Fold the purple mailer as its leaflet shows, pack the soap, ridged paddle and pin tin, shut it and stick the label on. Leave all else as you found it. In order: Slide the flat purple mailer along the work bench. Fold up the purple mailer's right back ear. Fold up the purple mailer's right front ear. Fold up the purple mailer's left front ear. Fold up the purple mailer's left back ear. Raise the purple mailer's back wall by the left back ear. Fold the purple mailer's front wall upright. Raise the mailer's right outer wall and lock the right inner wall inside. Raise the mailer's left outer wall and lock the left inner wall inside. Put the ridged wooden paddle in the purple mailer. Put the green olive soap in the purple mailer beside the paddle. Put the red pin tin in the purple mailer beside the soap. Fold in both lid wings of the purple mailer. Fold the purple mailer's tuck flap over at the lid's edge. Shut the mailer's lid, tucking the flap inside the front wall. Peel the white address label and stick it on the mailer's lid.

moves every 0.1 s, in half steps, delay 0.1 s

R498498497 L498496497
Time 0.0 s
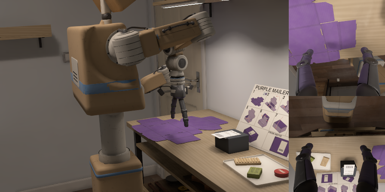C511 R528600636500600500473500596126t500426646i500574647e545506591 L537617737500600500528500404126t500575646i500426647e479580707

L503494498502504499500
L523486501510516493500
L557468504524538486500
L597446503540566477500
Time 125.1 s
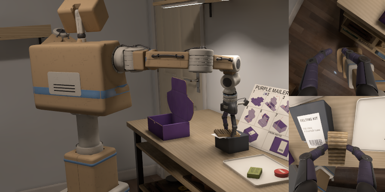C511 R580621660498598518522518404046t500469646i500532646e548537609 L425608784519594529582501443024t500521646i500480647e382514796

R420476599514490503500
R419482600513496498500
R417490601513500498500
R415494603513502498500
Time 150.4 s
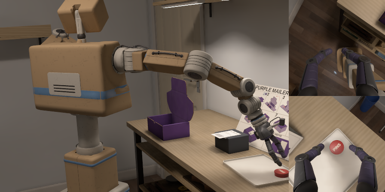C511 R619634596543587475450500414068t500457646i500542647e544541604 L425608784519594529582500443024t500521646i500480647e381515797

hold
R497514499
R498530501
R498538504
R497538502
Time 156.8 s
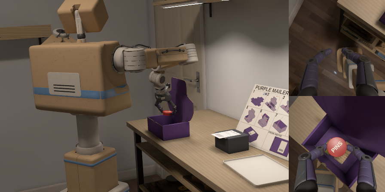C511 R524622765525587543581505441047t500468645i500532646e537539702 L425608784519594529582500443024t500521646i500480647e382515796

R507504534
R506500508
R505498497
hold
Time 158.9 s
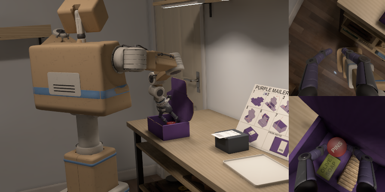C511 R529642774532587538577500436047t500468645i500532646e529551706 L425608784519594529582500443024t500521646i500480647e382515796

R499524496
R498518497
hold
R501500497
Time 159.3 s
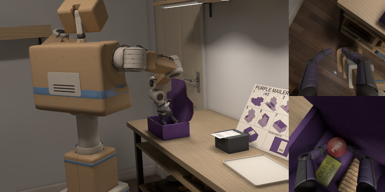C511 R529647774532587538577500436047t500468645i500532646e528554706 L425608784519594529582500443024t500521646i500480647e382515796

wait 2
Rt500509498i500487497
Rt500501500i500499500
Rt500498500i500502500
Rt500496500i500503500
Rt500497500
hold
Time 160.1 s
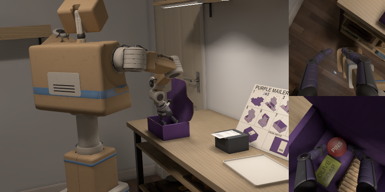C511 R529647774532587539577500436055t500464646i500535646e528554706 L425608784519594529582500443024t500521646i500480647e382515796

Ri500501500
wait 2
R498472497 L499494506500480500500t500503500i500497500e513480491
R496446498i500501500 L497490514497458499500
R491422494t500499500 L499486520497442499500e523474487
R482410488498502501500 L499486523496436498500e521482488
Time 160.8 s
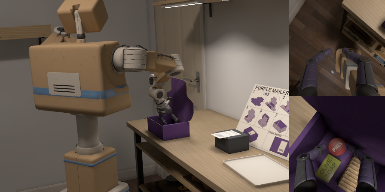C511 R529640774532587539577500436056t500464646i500536646e531548706 L424607786514594531592499460029t500523646i500478647e385510794

R477412470495508503500 L497486524496434498500e516482489
R474424448490516507500 L497486524496434501500e519476485
R474446421486526512500e506446498 L497486524496436501500e517480486
R479464403484534516500e505436497 L498486526497434499500e513492494
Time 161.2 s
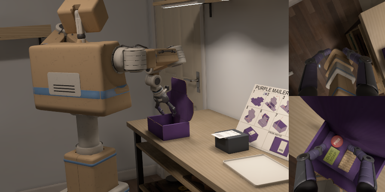C511 R524623766531589533572501431057t500463646i500536646e533537705 L424605792499595531600498508030t500524646i500477647e389506791

R482478408485532513500e501442494 L497486527497434499500e509502499
R484484428490526510500e498454497 L497486527496436498500e507504500
R490490458493516505500e497474499 L497486527496436498500e508494494
Re497490502 L497486527497436499500e516494491
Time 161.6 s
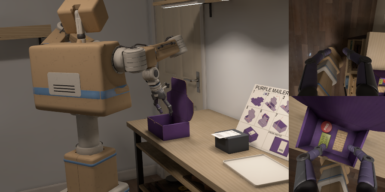C511 R520619749529594521557501418057t500463646i500536646e534527704 L423602798487596524585498553030t500524646i500477647e390505791

R498498494 L497488524497442499500e512500496
R499498496 L496490519497450499500
L498492511497470499500
L499494503500490500500
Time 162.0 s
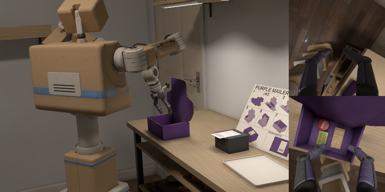C511 R520619748529594519556500417057t500463646i500536646e533527704 L422601803479597515557500582030t500524646i500477647e391505790

hold
hold
L498498497
hold
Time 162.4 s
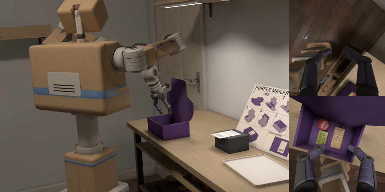C511 R520619748529594519555500417057t500463646i500536646e533527704 L422600803479597514556500583030t500524646i500477647e391505790

R497498499
hold
hold
hold
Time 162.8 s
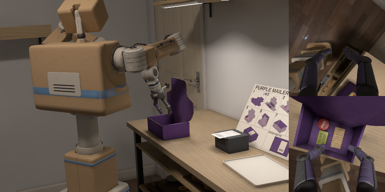C511 R520619748529594519555500417057t500463646i500536646e533527705 L422600803479597515556500583030t500524646i500477647e391505790

B501501497
B503505488
B506510476
B509515462
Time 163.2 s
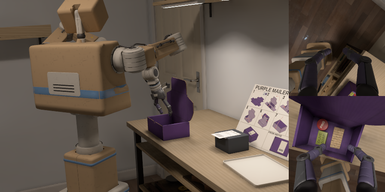C511 R521619747529594518553500415057t500463646i500536646e533527703 L425600805479597515559500581030t500524646i500477647e394505794

B512519450
B514523440
B517526431
B518527426
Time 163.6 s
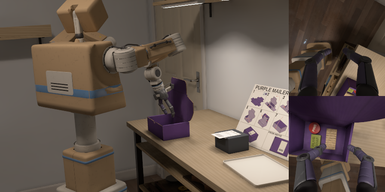C511 R526619740532594513538500407057t500463646i500536646e530527695 L442600814482597519572500570030t500524646i500477647e409505807

B519529423
B520529423
B520529423
B518527428
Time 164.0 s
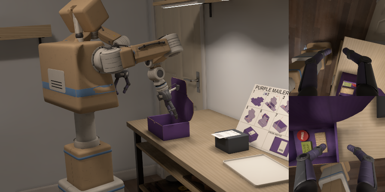C511 R531619730534594505516500401057t500463646i500536646e525527685 L465601821487597522585500552030t500524646i500477647e432505822

B516526433
B515523441
B512518453
B509513464
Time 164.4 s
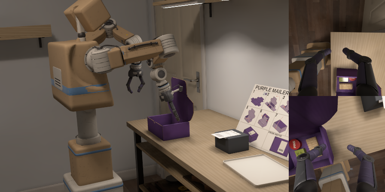C511 R534619722534594499498500400057t500463646i500536646e520527678 L485601823491597524593500536030t500524646i500477647e452505829

B505508477
B502504490
hold
hold
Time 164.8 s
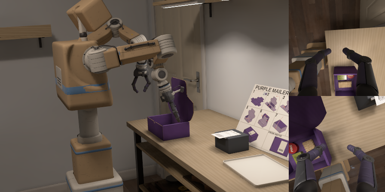C511 R534619719534594498494500400057t500463646i500536646e518527676 L489600822492597524595500532030t500524646i500477647e457505831

L499498498
hold
hold
hold
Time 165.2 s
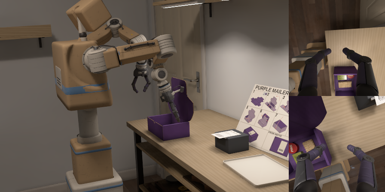C511 R534619719534594498494500400057t500463646i500536646e518527676 L489600822492597524595500532030t500524646i500477647e457505830

R509476492508518509500t500506500i500494500e500478483 L518484495487502495500
R520456486516538520500t500512500i500488500e501462460 L542470490472502491500
R527442483521552527500t500512500e501458448 L557462487462502487500
R531438481523558530500t500501500i500498500e498464448 L565460484455502485500
